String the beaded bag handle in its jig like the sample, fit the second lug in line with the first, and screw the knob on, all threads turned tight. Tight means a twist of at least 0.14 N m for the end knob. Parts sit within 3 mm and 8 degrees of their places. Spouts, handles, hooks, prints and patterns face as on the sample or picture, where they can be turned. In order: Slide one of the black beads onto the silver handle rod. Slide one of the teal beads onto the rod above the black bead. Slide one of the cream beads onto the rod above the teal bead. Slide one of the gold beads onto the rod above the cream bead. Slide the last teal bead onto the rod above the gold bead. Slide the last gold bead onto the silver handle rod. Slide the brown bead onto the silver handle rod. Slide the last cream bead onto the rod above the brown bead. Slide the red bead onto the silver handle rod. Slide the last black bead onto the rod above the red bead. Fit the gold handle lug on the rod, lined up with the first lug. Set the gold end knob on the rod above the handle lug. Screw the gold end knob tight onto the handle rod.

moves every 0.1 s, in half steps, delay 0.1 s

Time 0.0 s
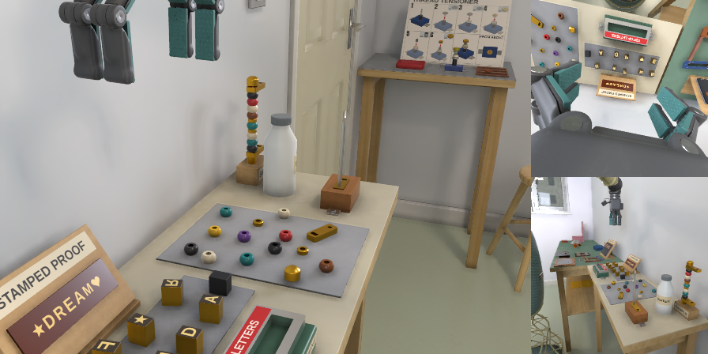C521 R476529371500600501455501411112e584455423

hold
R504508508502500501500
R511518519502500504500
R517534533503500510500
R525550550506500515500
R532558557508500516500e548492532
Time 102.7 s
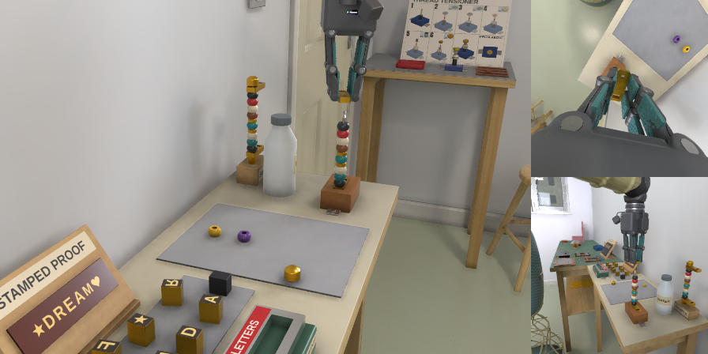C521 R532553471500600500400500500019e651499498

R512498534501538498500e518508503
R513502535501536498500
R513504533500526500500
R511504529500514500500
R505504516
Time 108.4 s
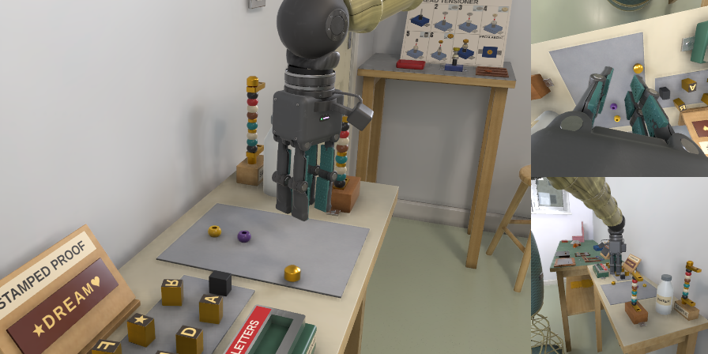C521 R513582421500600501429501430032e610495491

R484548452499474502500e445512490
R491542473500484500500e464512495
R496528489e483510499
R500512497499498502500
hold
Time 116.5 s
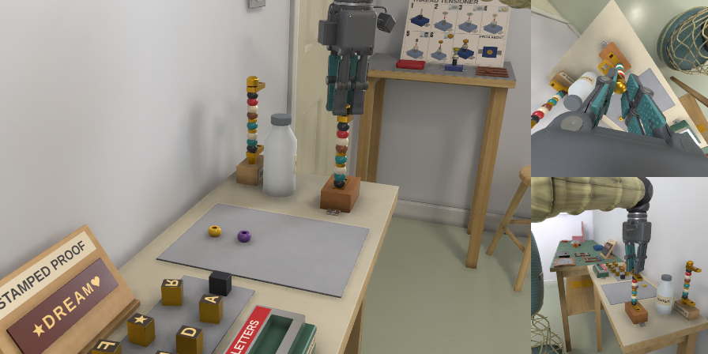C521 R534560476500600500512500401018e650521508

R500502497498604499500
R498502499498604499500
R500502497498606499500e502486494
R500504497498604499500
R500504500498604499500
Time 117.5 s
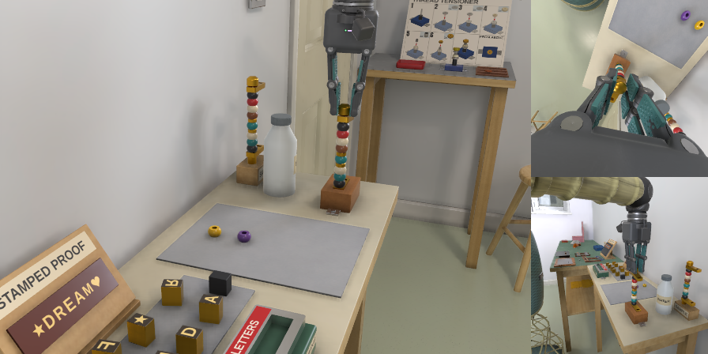C521 R534560476500600500404500529018e652511504

R500504500498576499500
R500502497498554499500e499488494
R500502497501534498500
R500502500500518500500
hold
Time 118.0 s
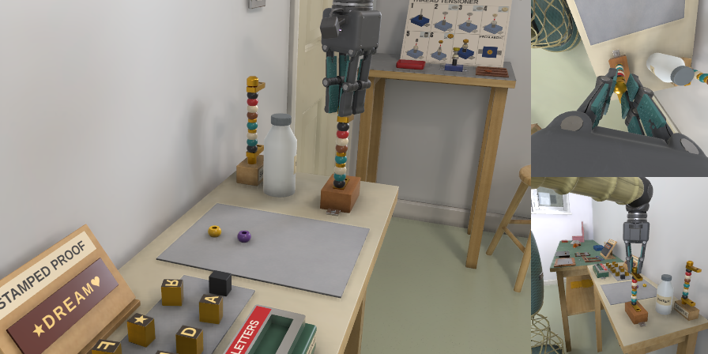C521 R534560476500600500438500578018e653506502

hold
hold
R500502500501482498511
R500502500500464500500
R500502500500442500500e498518509
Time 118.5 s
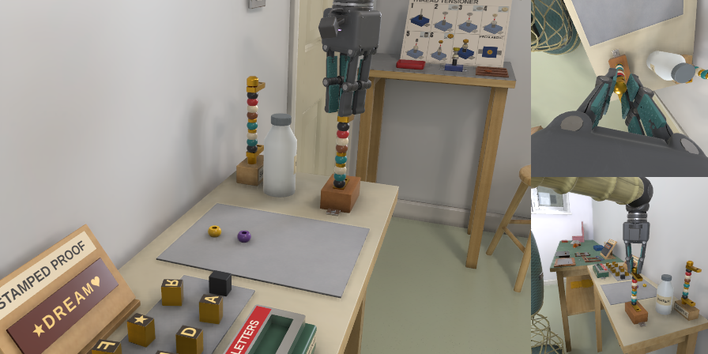C521 R534560476500600500438500578025e653507502

R500500500500422500500
R500498500502408501500e497522510
R498498499502402501500
R501500498500398500500e497522510
R500500500500396500500
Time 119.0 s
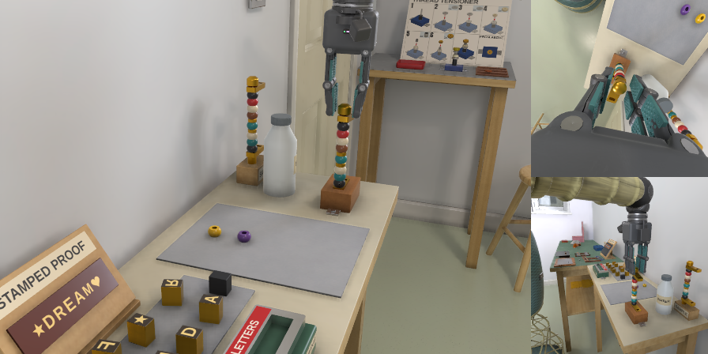C521 R534560476500600500401500516030e652511504

R500500500502398501500e495522509
R500498497502398501500
R500498497500398500500e495520509
R500498500500398500500
R500500500500398500500
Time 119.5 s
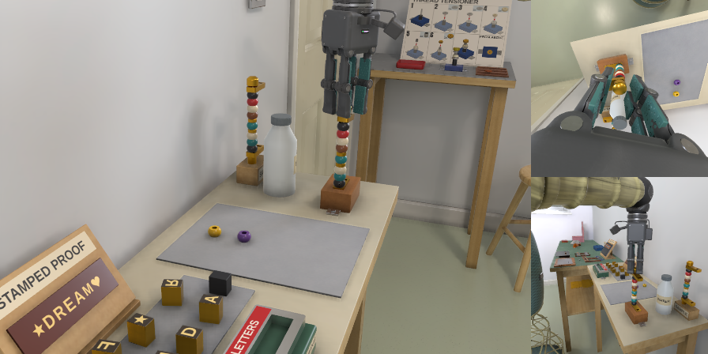C521 R534560476500600500432500426030e651517507

R500500500502396501500e497518508
R500500497502396501500
R498500499500398500500
R500500500500398500500e495516506
R501500498502396501500
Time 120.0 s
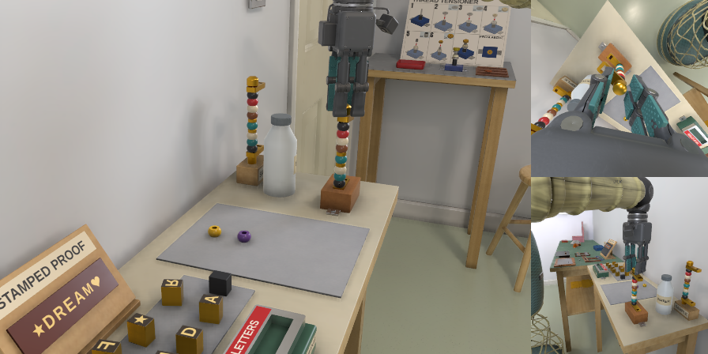C521 R534560476500600500523500403030e650521508

R500500500502396501500
R498498499500396500500e498516506
R500498497500398500500
R501500498502398501500
R501498498502396501500e496514505
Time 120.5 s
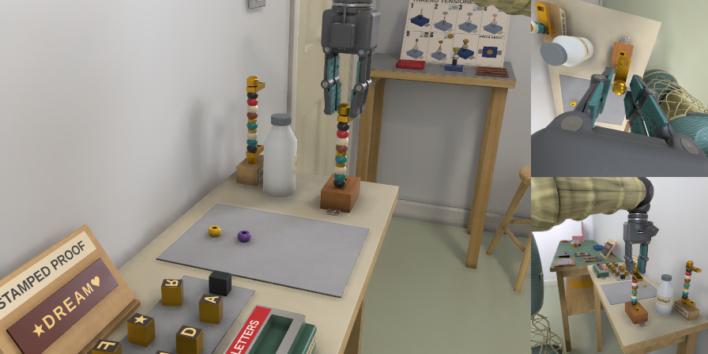C521 R534561476500600500594500466030e649525510

R500498497500396500500
R497502500500398500500
R500500500502398501500e496514505
R501498498502396501500
R498498499500396500500
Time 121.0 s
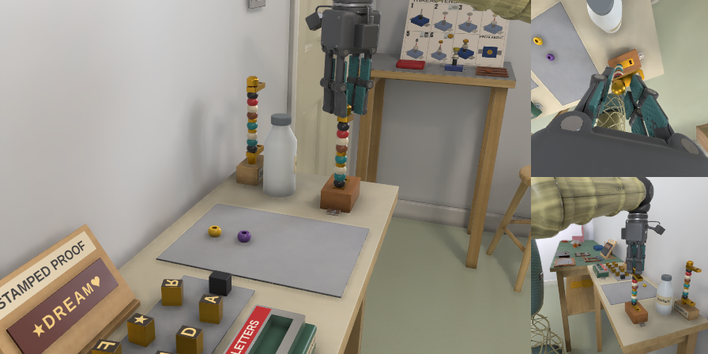C521 R534560476500600500581500559030e648529511

R498500499500400500500e495512504
R500500497500422500500
R501500498500450500480
R501498498500488500500
R501498498500524500500
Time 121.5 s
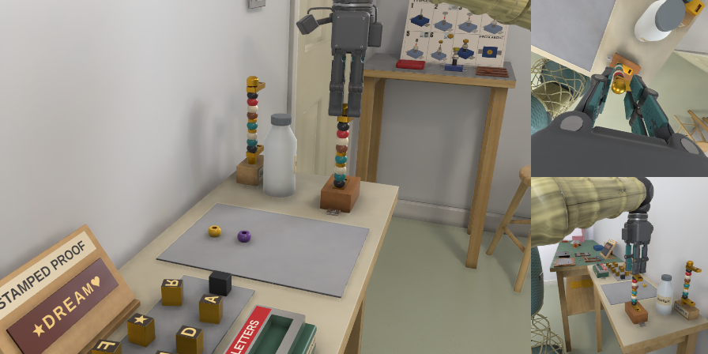C521 R534561476500600500514500599027e647531512

R498500499500560500500
R498500499500588500500e501496498
R498500499500600500500
R500500500500604500500
R500500500500604500500e505490496
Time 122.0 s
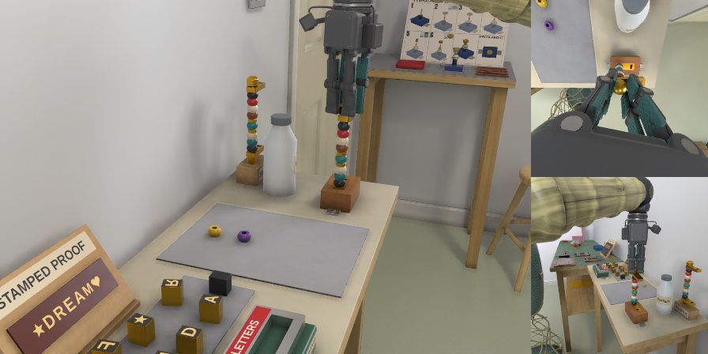C521 R534561476500600500560500580018e647529511

R500500497500604500500
R498500499500604500500
R498500499500604500500e502490497
R500500500500604500500
R500498500500604500500
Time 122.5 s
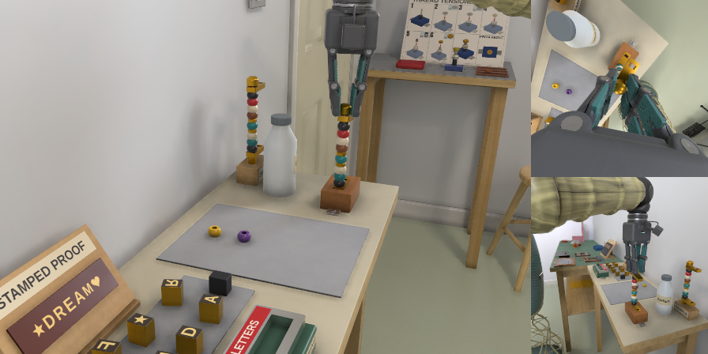C521 R534561476500600500600500494018e648526510

R500498500500604500500e505490496
R500500497500604500500
R498500499500604500500
R498500499500604500500e504486495
R500498500500604500500
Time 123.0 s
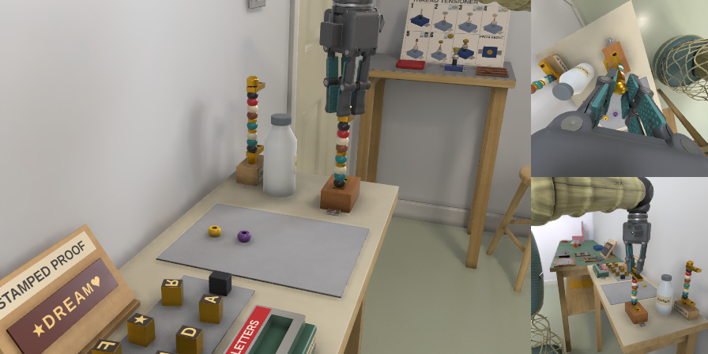C521 R534561476500600500540500408018e650522508

R500498500500604500500e504488495
R501500498500604500500
R500500497500604500500
R498500499500604500500e502484494
R498500499498604499500
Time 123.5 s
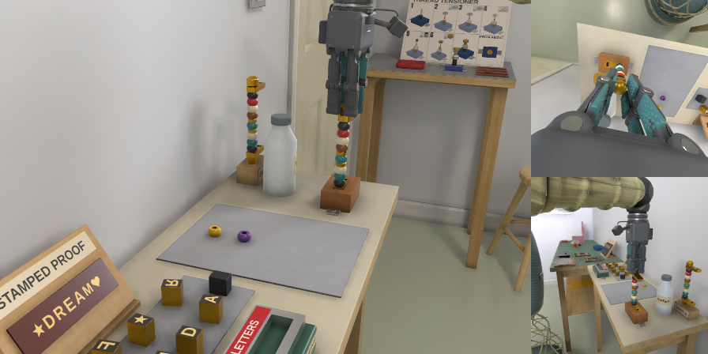C521 R534560476500600500454500411018e651518507

R498500499498604499500e503484492
R501500498500602500500
R501500498500602500500e506484492
R500500500498604499500
R498500499498604499500e502480491
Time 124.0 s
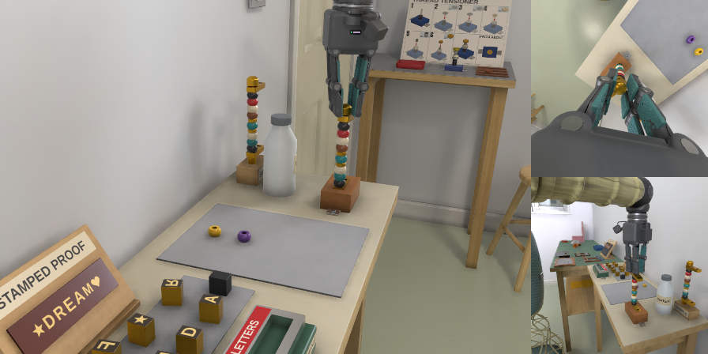C521 R534561476500600500400500500018e652513505

R500500497500596500500
R500500497500584500500e505482491
R500498500498566499500
R500498500498544499500
R498500499500524500500
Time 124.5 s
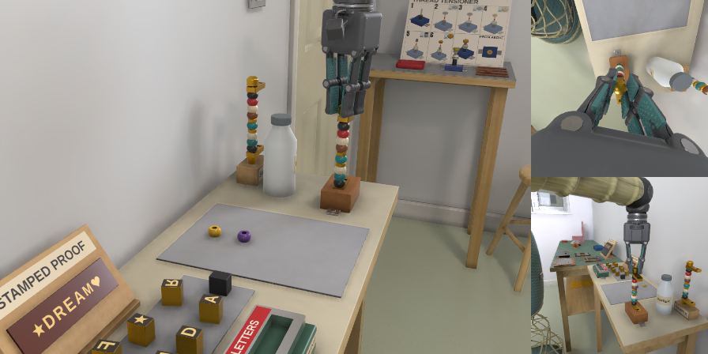C521 R534560476500600500433500574018e653508502

R500500497
hold
hold
R500498500500484500511e498510506
R500498500500466500500
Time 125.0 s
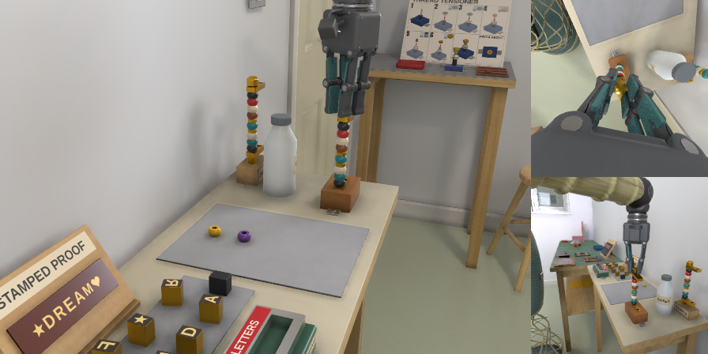C521 R534560476500600500441500581018e653506502

R500500500500444500500
R500500497500424500500e495520509
R500500497500410500500
R500500500502400501500e497524510
R500498500502398501500
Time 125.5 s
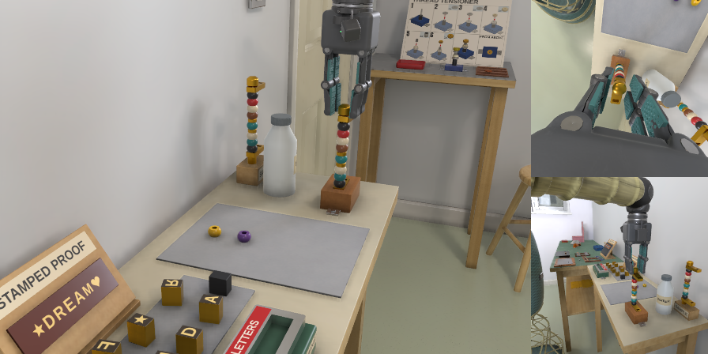C521 R534561476500600500406500534029e652511504

R501498498500396500500e495520509
R498498499500396500500
R500500500500398500500e495520509
R500500500502398501500
R500500500502396501500
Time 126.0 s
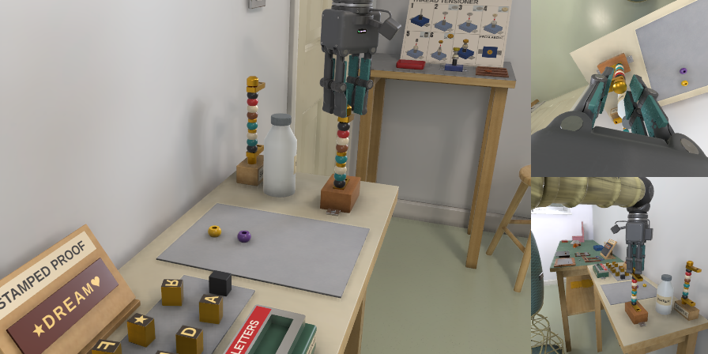C521 R534560476500600500414500449029e651516506

R500500497500396500500e494518508
R500500497500398500500
R500500500502398501500
R501498498502398501500e497520508
R500498497500398500500
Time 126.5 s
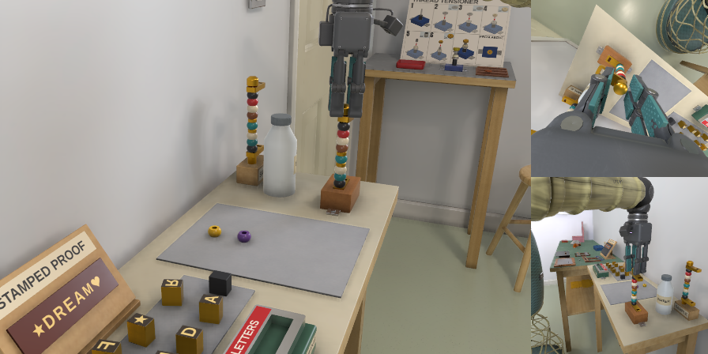C521 R534561477500600500505500400029e650520508

R498500499500396500500
R500500500502396501500
R501498498502398501500e498516506
R500498497500396500500
R498500499500398500500
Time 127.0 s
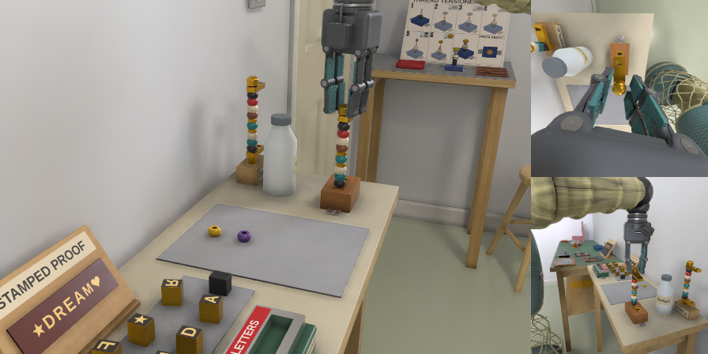C521 R534560476500600500586500448029e649525510

R500500500502396501500e496516505
R501498498502398501500
R500500500500396500500
R498500499500398500500e495512504
R498500499502398501500
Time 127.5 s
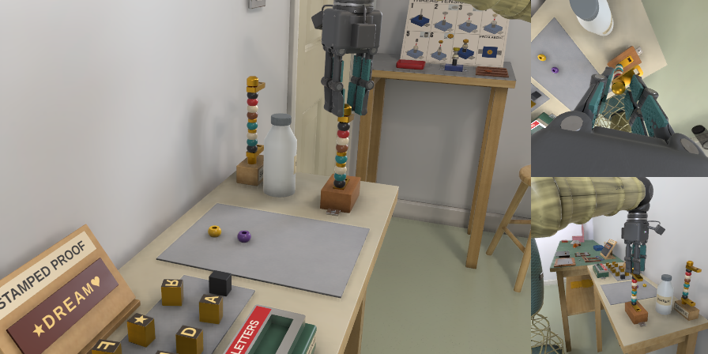C521 R534560476500600500594500534029e648528511

R500498500502398501500
R501498498500400500500e496514505
R500500497500420500500
R498502499500450500480
R501500498500488500500
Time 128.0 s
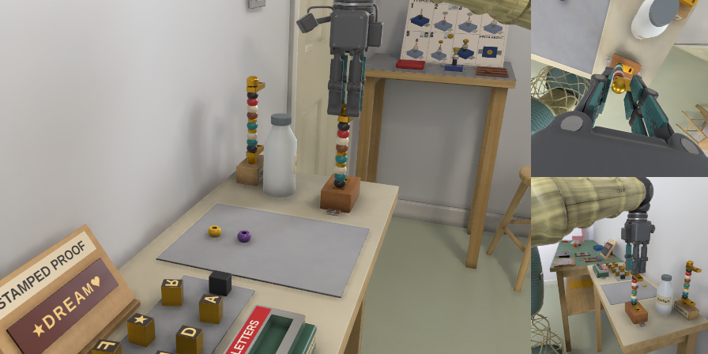C521 R534560476500600500522500598029e647531512

R501498498500522500500
R498498499500560500500
R498498499500588500500e501492498
R500498497500602500500
R501498498500604500500
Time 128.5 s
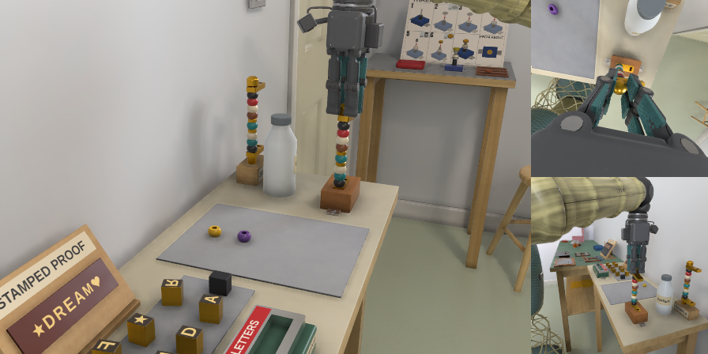C521 R534561476500600500544500590018e647530511

R501498498498602499500e501490496
R498498499498604499500
R498498499500604500500
R500498497500604500500e502490497
R500498497500604500500
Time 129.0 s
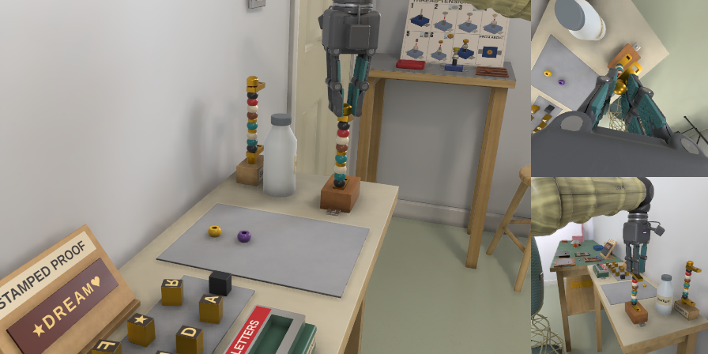C521 R534561476500600500600500503018e649526510

R498500499500602500500
R498498499500604500500e504488495
R500498500500604500500
R500498500500604500500
R500498500500606500500e504488495
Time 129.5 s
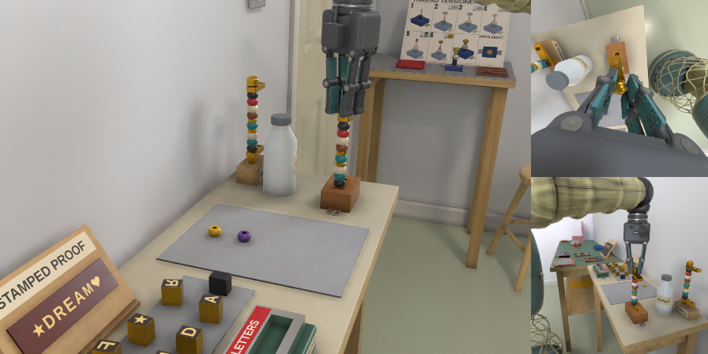C521 R534561476500600500558500419018e649523509

R500498497500604500500
R498498499500604500500e504488495
R500498497500604500500
R500498497500604500500
R500498497500604500500e502484494
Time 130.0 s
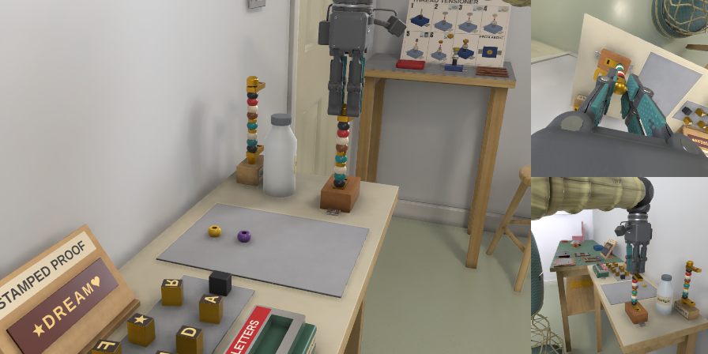C521 R534561476500600500472500404018e650519507

R498498499500604500500
R500498500498604499500e500484493
R501498498498604499500
R500498497500604500500e505482491
R500498497500604500500
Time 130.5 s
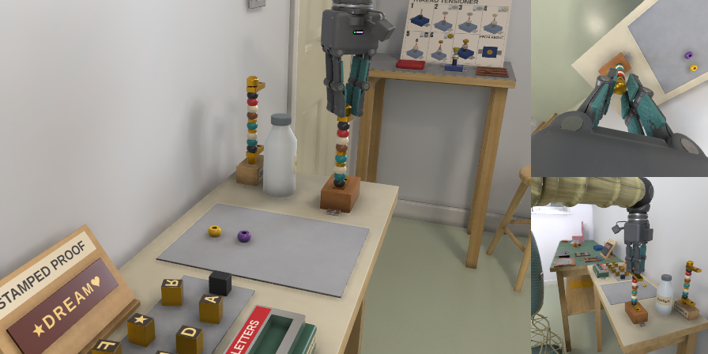C521 R534561476500600500405500470018e652514505

R498500499498604499500e502480491
R498498499498598499500
R501498498500586500500e503484492
R501498498500564500500
R500498500500544500500
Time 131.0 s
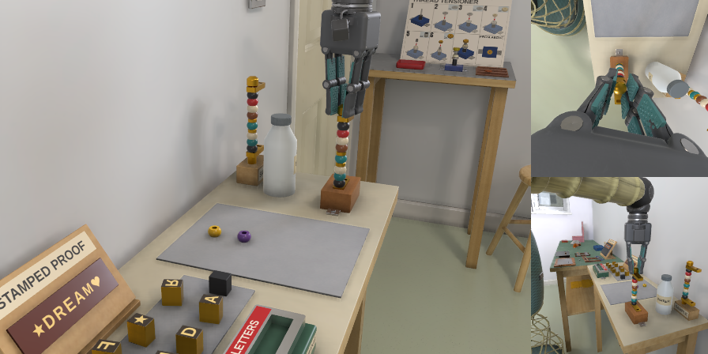C521 R534561476500600500425500567018e652509503

R498498499500524500500
hold
R500498497500502500500
hold
hold
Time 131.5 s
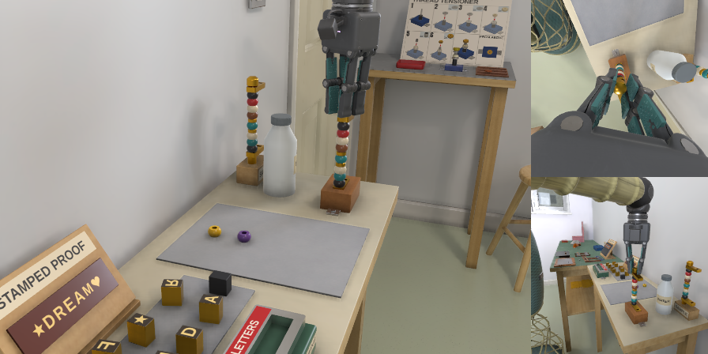C521 R534561476500600500442500581018e653507502

hold
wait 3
R500496497500484500511
R500496497500464500500e498512506
R500498497500442500500
R500500500500424500500
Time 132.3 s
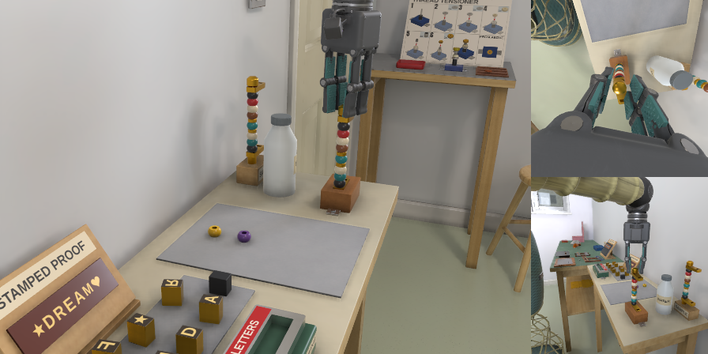C521 R534560476500600500428500569029e652508502

R500500500500410500500e499524512
R500498500500402503500
R500500500502398501500e497524510
R500500497500398500500
R500500497500398500500
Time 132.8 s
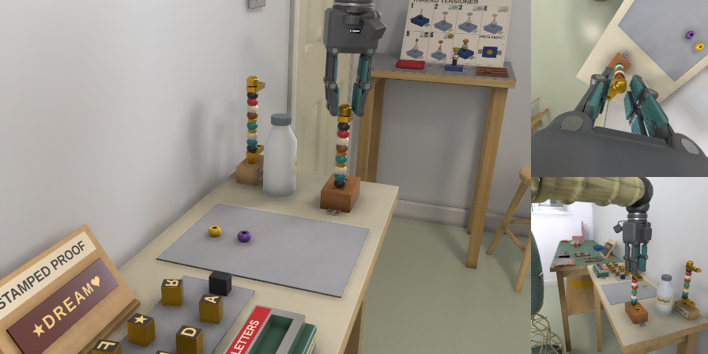C521 R534560476500600500401500486029e652514505

R500498500502398501500e495520509
R500500500502396501500
R498502499500396500500
R500500497500398500500e497518508
R501498498502398501500
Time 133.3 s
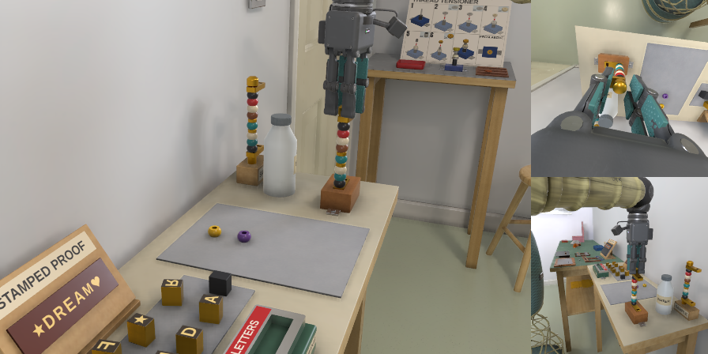C521 R534560476500600500457500410029e651518507

R500498500502398501500e495518506
R498498499502398501500
R498500499500396500500
R501498498500398500500e495514506
R501500498502398501500
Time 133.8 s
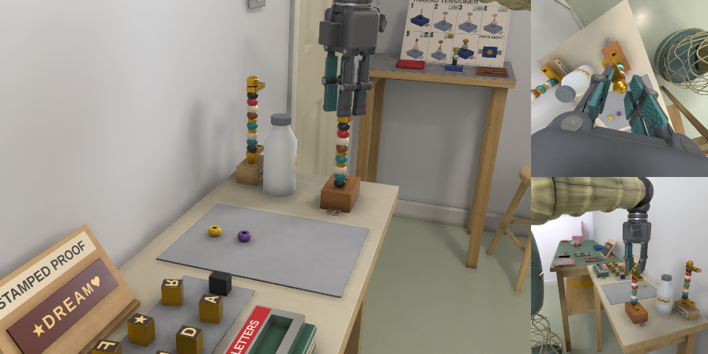C521 R534560476500600500551500414029e649522509

R500500500502398501500
R500500500500396500500e494516505
R500498497500396500500
R500500500502396501500
R500500500502398501500e496514505
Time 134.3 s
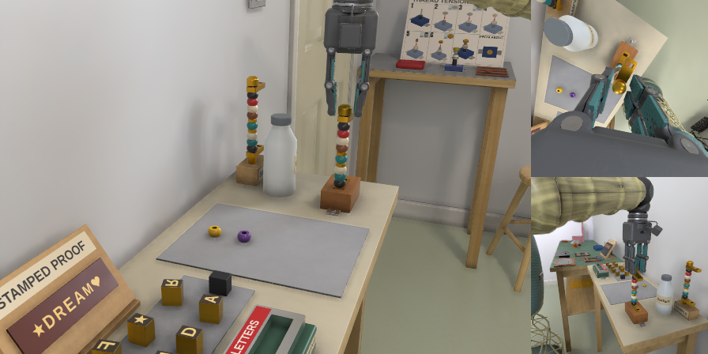C521 R534560476500600500599500485029e648526510

R500498497502398501500
R498500499500398500500
R501498498500398500500e495514504
R501498498502398501500
R498500499502400501500
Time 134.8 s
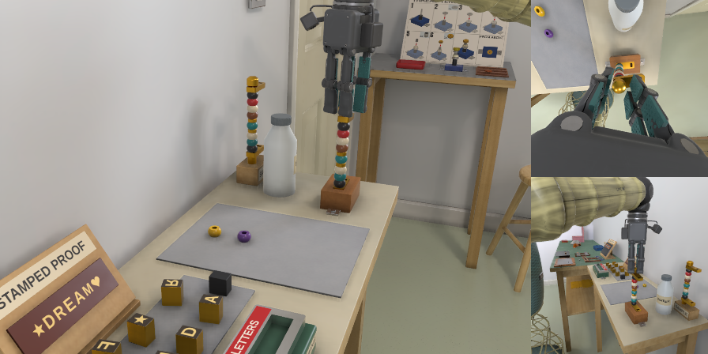C521 R534560476500600500560500580029e647529511

R498500499500420500500
R500500497500450500480
R501500498500488500500e496508502
R500498500500522500500
R498500499500558500500
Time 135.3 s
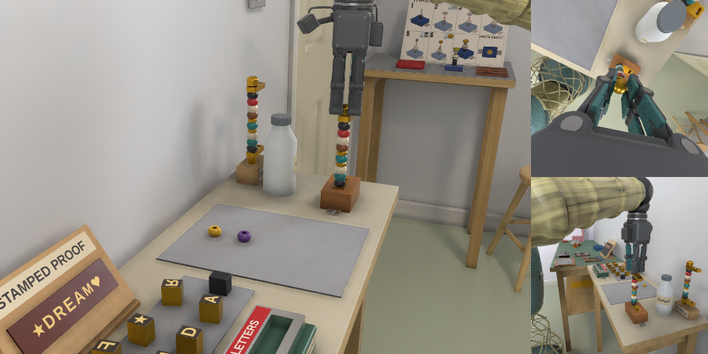C521 R534560476500600500518500598019e647531512

R500500497500588500500
R501500498498602499500e502490497
R500500500498604499500
R498500499498604499500
R500500497500604500500e502490497
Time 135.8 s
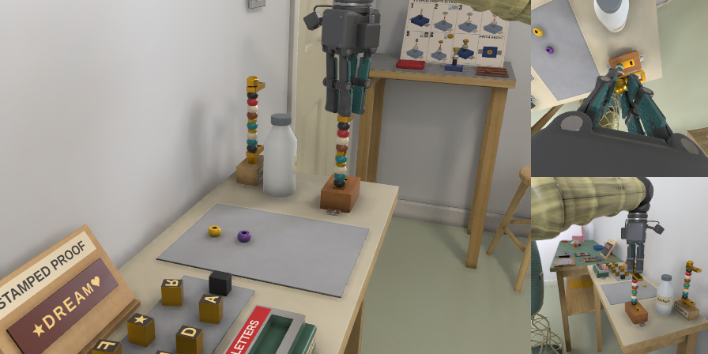C521 R534560476500600500586500551018e648529511

R501500498500604500500
R500500500498604499500
R498500499498604499500e501490496
R498500499500604497500
R500500500500604500500
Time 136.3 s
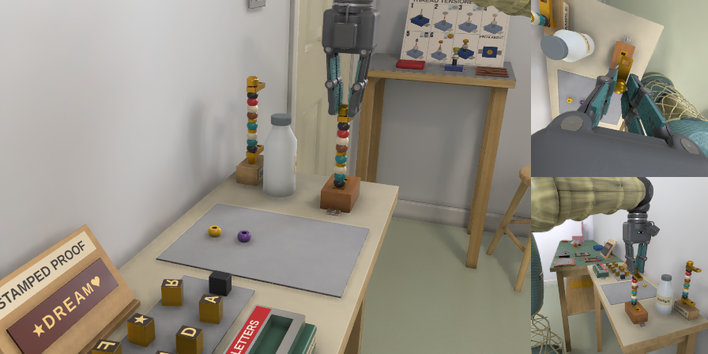C521 R534560476500600500593500464018e649525510

R501500498500604500500e505490496
R501500498500604500500
R498500499498604499500
R498500499498604499500e501486496
R501500498498604499500
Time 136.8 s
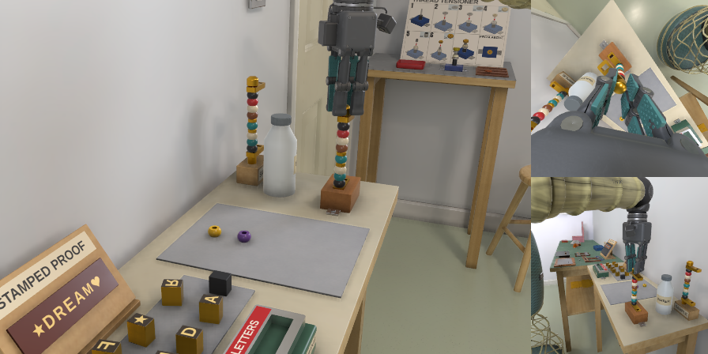C521 R534560476500600500511500401018e650521508

R500500500498604499500e504488495
R498500499498604499500
R498500499498602499500
R500500497500604500500e505484494
R501500498500604500500
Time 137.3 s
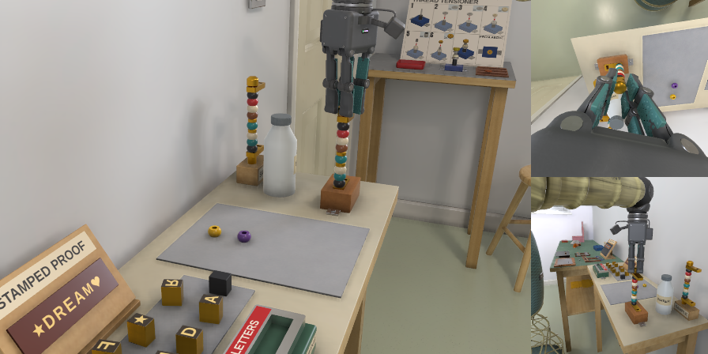C521 R534560476500600500423500436018e651517506

R500500500498604499500e505486494
R498500499498604499500
R500500497498604499500e503482492
R501500498498604499500
R501500498498596499500e505482491
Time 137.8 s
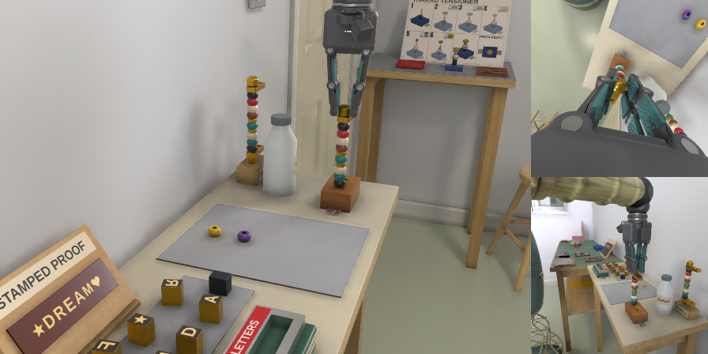C521 R534560476500600500402500520018e652512504

R500500497498584499500
R498500499500564500500
R498500499500544500500e500494497
R500500500500524500500
R500500500500510500500
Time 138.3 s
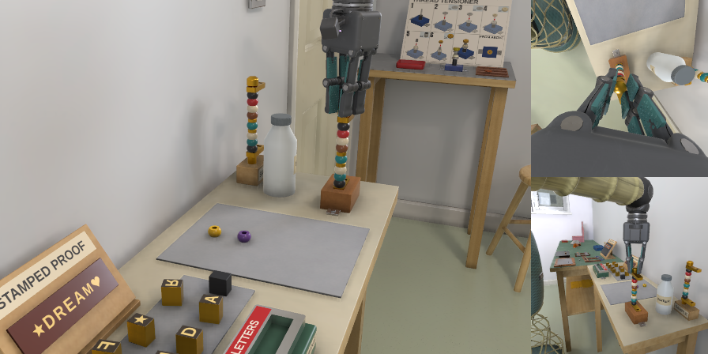C521 R534560476500600500438500579018e653508502

hold
hold
hold
R498500499500496500511
R498500499500484500500
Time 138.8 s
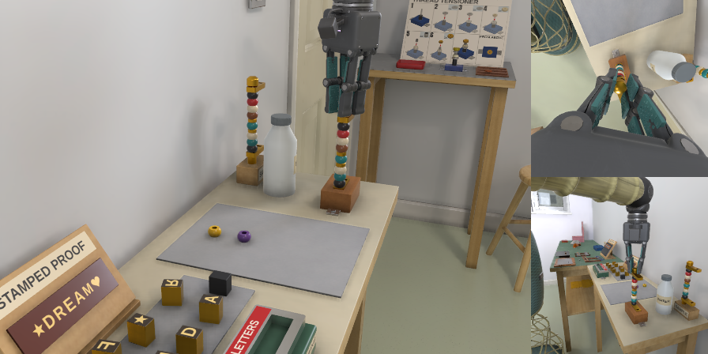C521 R534560476500600500441500581018e653508502

R500500497500468500500
R501498498500444500500
R500498500502422501500e498518509
R500500500502410501500
R500500500502402501500e496524512
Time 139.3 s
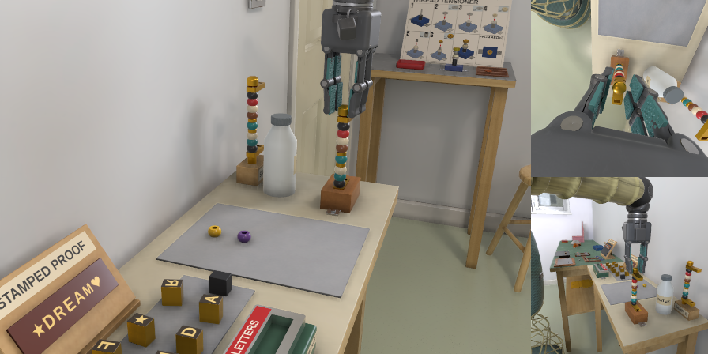C521 R534560476500600500410500543030e652510503

R501500498500398500500
R500500497500396500500e495522509
R498500499502398501500
R500498500502398501500e497518508
R500498500502396501500
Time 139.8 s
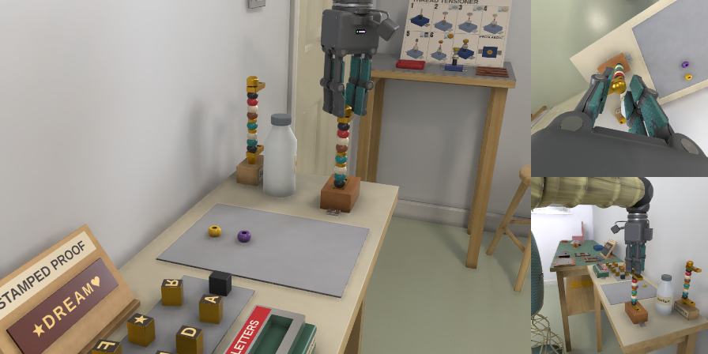C521 R534560476500600500414500449030e651516506

R500500500500398500500e494518508
R500500497500396500500
R498500499502398501500
R501500498502396501500e495516506
R501498498502396501500
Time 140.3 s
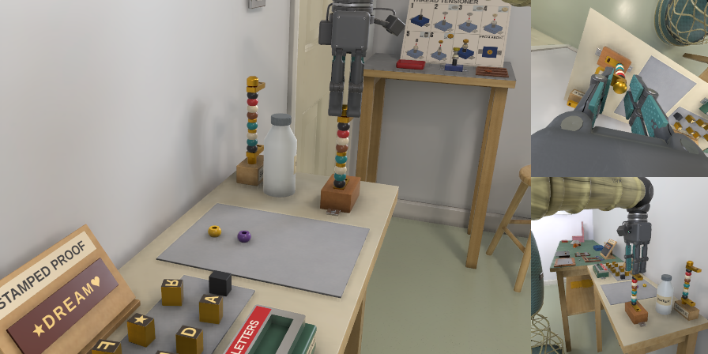C521 R534560476500600500495500400030e650520508

R500500500500398500500e495516506
R498498499500398500500
R498500499502398501500e494516505
R501498498502398501500
R501500498500398500500
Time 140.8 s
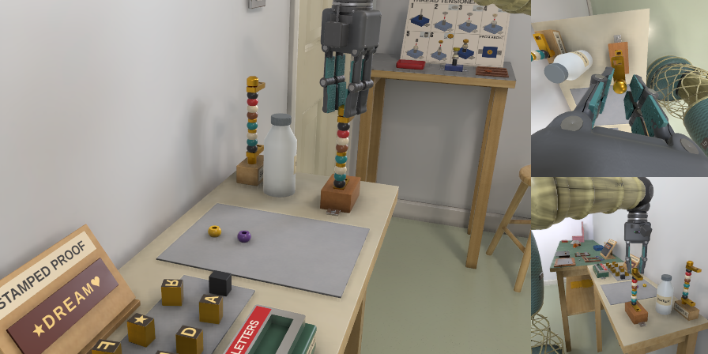C521 R534560476500600500574500433030e649524509

R498500499500396500500e496514505
R498500499502396501500
R500500500502398501500
R501498498502398501500e496514505
R500498497500396500500
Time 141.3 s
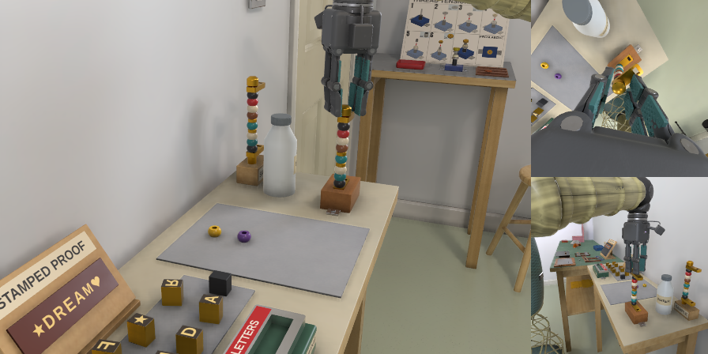C521 R534560476500600500594500534030e648527510

R498500499500398500500
R500500500502398501500e495512504
R501498498502398501500
R501500498500420500500
R498500499500450500479
